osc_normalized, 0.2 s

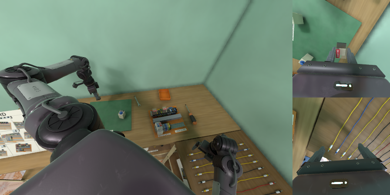R 432 -102 60, 0 0 -100, 0 -100 0, 110. L 230 709 143, 0 0 -100, 35 94 0, 34. Base. Head 43 48. Camera 111 58 714, 49 45 -75, 68 -73 0

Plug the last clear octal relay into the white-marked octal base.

[0.000, 0.000, 0.000, 0.000, 0.000, 0.000, -1.00, 0.177, -0.241, 0.002, 0.008, 0.005, -0.037, 1.00, 0.000, 0.000, 0.000, 0.000, 0.000]
